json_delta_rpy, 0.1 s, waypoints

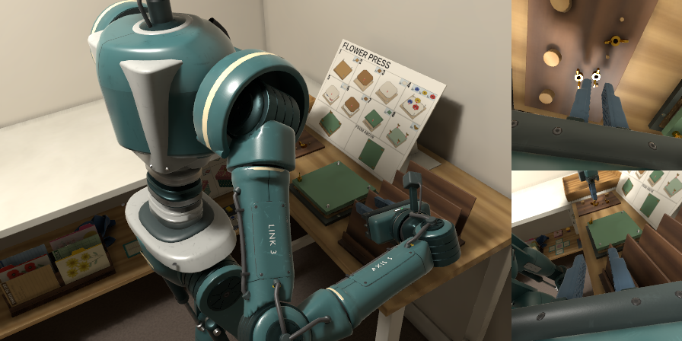R 267 -278 184, 31 87 -38, 94 -33 1, 32. L 433 186 58, -1 -1 -100, -10 -99 1, 16. Base. Camera -291 -699 793, 45 66 -60, 79 -61 -9

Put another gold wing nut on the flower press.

{"right": {"position": {"x": 0.3, "y": -1.0, "z": 0.1}, "rotation": {"roll": 0.2, "pitch": 0.1, "yaw": 0.2}}, "left": {"position": {"x": 2.2, "y": 0.0, "z": -21.3}, "rotation": {"roll": -0.1, "pitch": -0.2, "yaw": -0.8}, "grip": 0.08}, "base": {"forward": 0.5, "left": -0.5, "turn_left": 0.0}}
